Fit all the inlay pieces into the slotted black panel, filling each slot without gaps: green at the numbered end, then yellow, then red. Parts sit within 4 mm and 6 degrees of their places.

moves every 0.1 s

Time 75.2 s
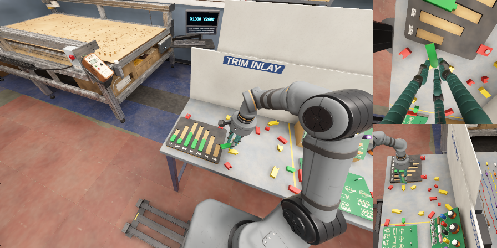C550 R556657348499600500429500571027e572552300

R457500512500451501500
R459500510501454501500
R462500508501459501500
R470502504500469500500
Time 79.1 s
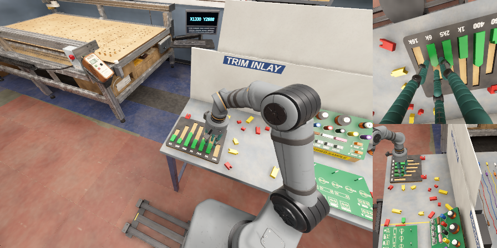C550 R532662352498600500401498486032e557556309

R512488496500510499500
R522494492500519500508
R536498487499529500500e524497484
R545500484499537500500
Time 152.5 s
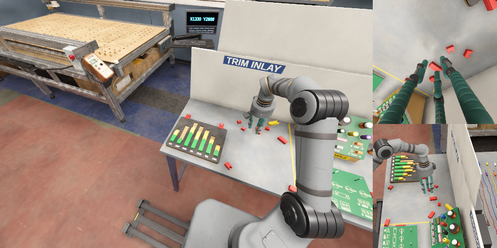C550 R599657376519598503411515543040e583564317

R550500524505514495500
R549500524506514495500
R549500524506514494500
R549499524506514494500
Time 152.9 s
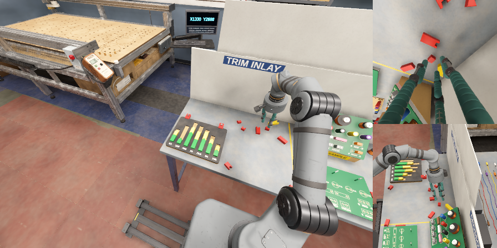C550 R621657386527596506424517562040e591571325

R543501522506512495500
R537504519505510496500
R527505514504507497500
R517506510503504498500
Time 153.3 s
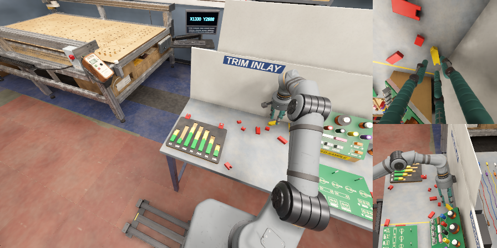C550 R636659393532595507434517573040e596580331

R507504506
R502502503501500499500
R500501501
hold
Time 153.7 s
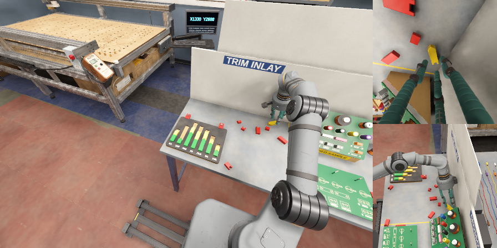C550 R637660394533594508435516574040e597582333

hold
R500502500500501500500
R500504500
R500508501
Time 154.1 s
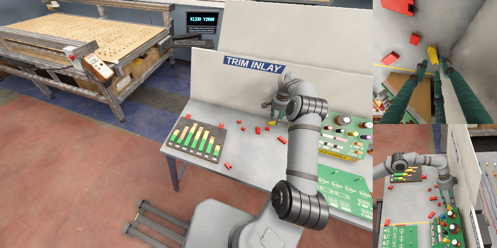C550 R637661394533594508436516575040e597582333

R500511501
R500511500
R500509500
R499506500
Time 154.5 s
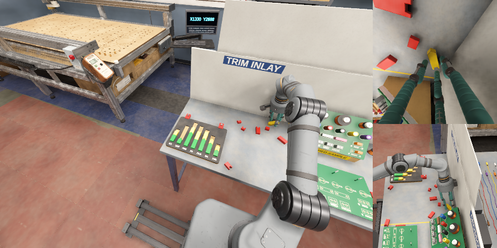C550 R637666395533594507436516575040e597584333

hold
R500501500
hold
R500500500500501500484
hold
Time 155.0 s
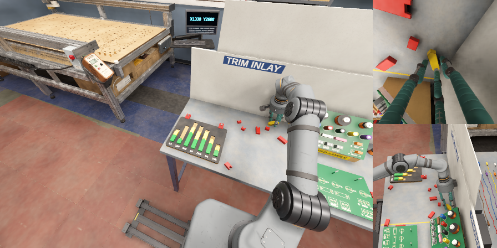C550 R637666395533594507436516575039e597584333

hold
hold
hold
hold
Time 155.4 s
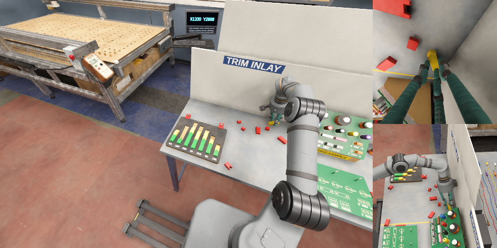C550 R637666395533594507436516575027e597584334

R500498500
R500496500
R500491500
R500485500
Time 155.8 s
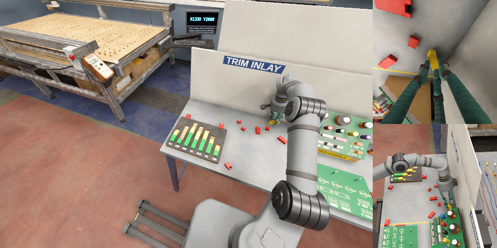C550 R637663395533594507436516575027e597584333

R500485500
R500489500
R500495500500500500500
R500498500
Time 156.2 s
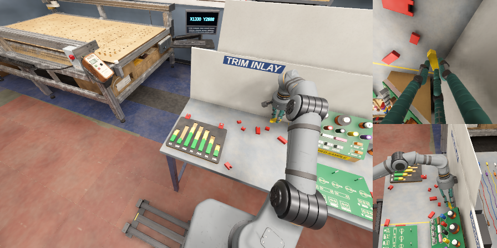C550 R637659395533594507436516575027e597582333

hold
hold
hold
R496498499500502500500
R489495498500504500500
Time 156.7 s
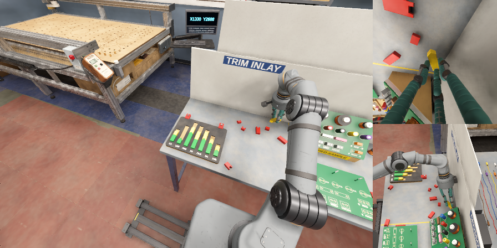C550 R636659394533594507438516576027e596581333

R475493496500510500500
R462492493500516500500
R452494491499520500500e473495505
R448497490499523500500e471499507
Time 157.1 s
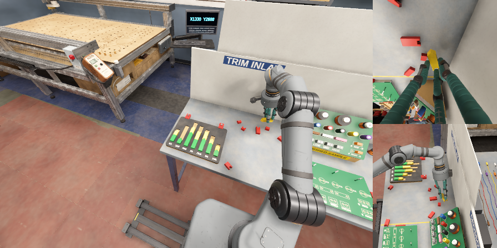C550 R619656391533594499459516590027e588577334

R447500490499524500500e470500508
R446500490499524500500e470501510
R446500489499523500500
R447501489499523500500
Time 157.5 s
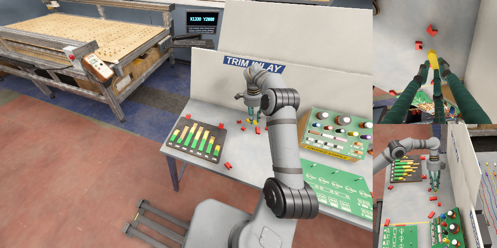C550 R595656386531594487493516598027e575577337

R447501490500523501500
R446500490500523501500
R446500490499523501500
R447500490499523500500
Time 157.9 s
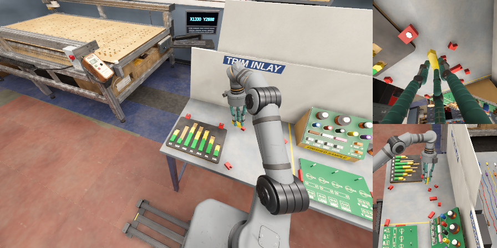C550 R571656382524594476528517595027e563578341

R447501490500523500500
R447500490500523500500
R446500490500523501500
R447500491500523501500e481508502
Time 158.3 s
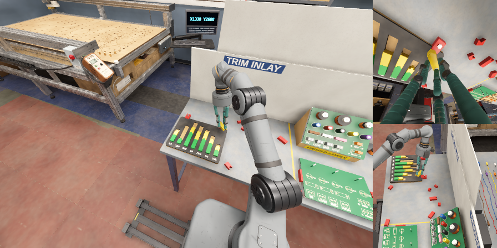C550 R548656378515594470559516579027e552580343

R447500490500523501500
R447500490500523501500
R446500491499523501500
R446500491500523500500
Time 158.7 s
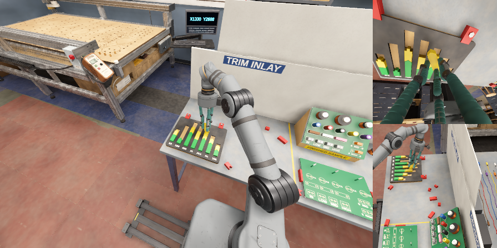C550 R524655373503594466583517554027e543583343

R447500491500523500500
R448500491500523501500
R451500492500522501500e486510496
R455500493500520501500e488511495
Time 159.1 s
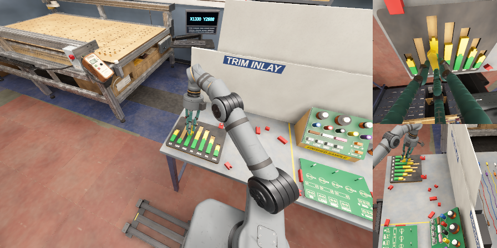C550 R501656369492594467596516523027e535586341

R466502494500515501500
R478504496500510501500
R489506499500506500500
R496506501
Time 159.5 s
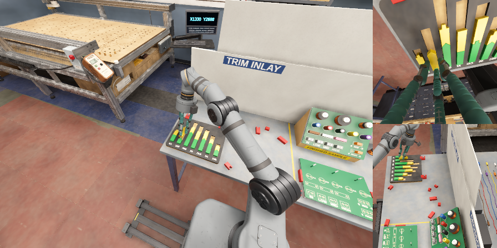C550 R493658368488594468598516510027e531590340

R499505500
R500503500
hold
hold
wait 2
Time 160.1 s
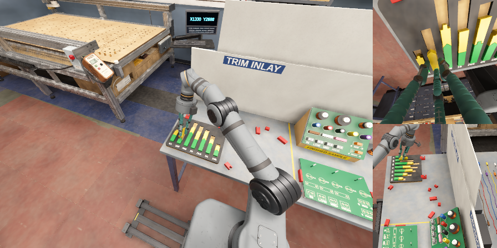C550 R492659368487594468598516510027e531591340

R501500500501500500500
R501501500
R500503499501500500500
R500506499
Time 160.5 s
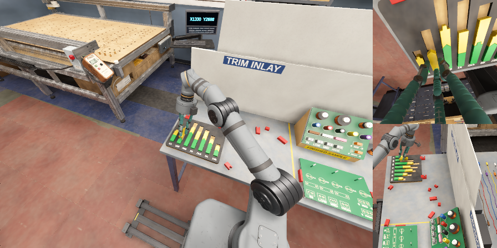C550 R492660368488594470598516510027e532591339

R500508500
R500508500
R499508500
R500507500
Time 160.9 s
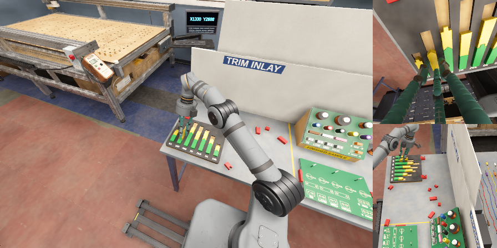C550 R492663367488594470598516510027e532593339

R500504500
R500502500
R500501499
R499500498
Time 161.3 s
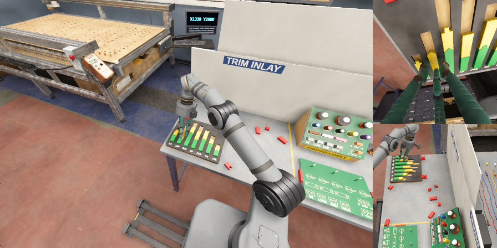C550 R492664367488595470598516510027e532594339

hold
hold
R500500500
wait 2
R500500500500500500510
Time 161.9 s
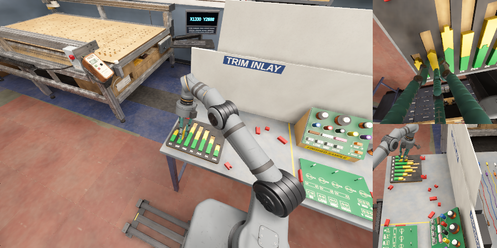C550 R492664367488595470598516510027e532594339

R500500500500500500505
hold
hold
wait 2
R500497500
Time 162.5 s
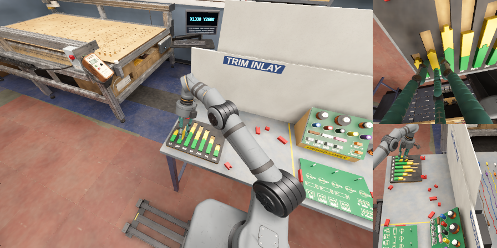C550 R492664367487595470598516510032e532593339

R501492500
R501487500
R504486501
R514490502501501498500
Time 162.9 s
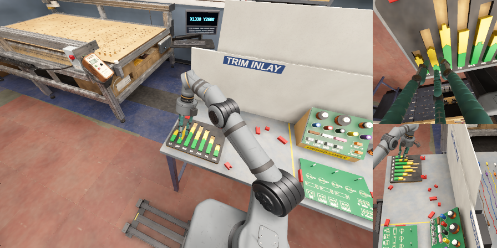C550 R493659367488595470598516510032e533590339

R527495504502503498508
R541499506504504497500
R551500507504505497500
R554500507504505496500e535494488
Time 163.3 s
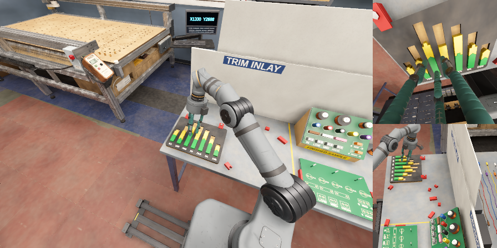C550 R510658370490596476599512505040e544587335

R554500507505505496500e534495487
R553500507505505496500e532495488
R554499507504506497500e532496491
R554500508504506497500
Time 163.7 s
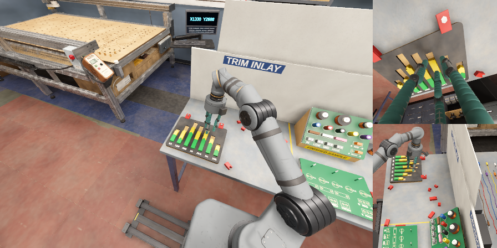C550 R533658373493598484600506497040e559584330

R555501508505505496500
R554500508505505496500
R554500507505506497500
R553500507505506497500
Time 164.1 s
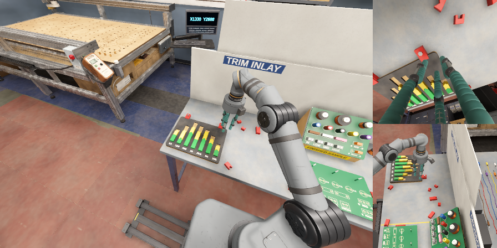C550 R558658376497600491599502489040e572583325

R552500507505505497500
R547502507505505498500
R541504506504505498500
R529506504503503498500
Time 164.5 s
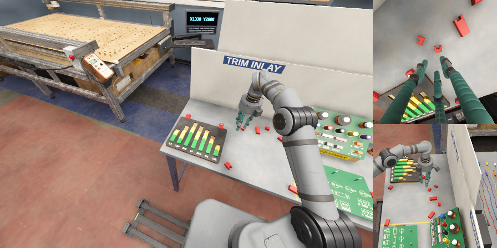C550 R578659379500600498598500481040e583583322

R518506503502502499500
R508504501
R503503501
hold
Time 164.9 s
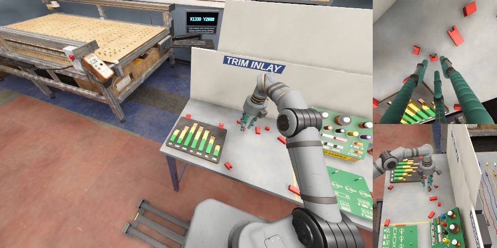C550 R583661380500600500598500480040e585584321

hold
hold
R499501500500501499500
R499503500e498506502
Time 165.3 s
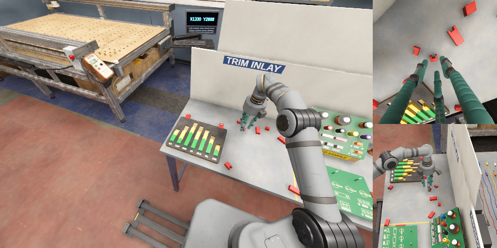C550 R583661380501600500598499479040e585584321

R499507500500501500500
R499510501500501500500
R500510501
R499510500
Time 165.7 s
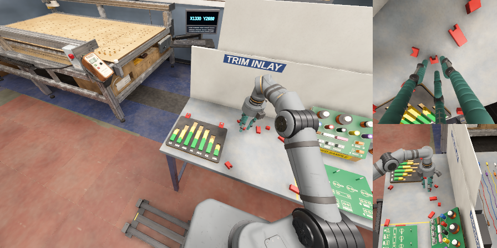C550 R583664380501600500597499478040e585585321

R500507500
hold
hold
R500500500500500500484
hold
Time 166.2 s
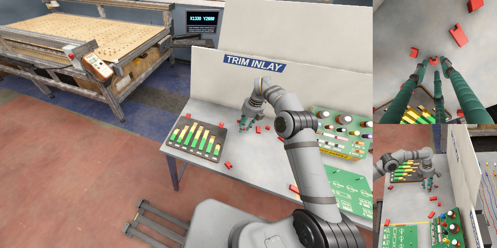C550 R583665380501600500597499478040e585586321

hold
hold
hold
hold
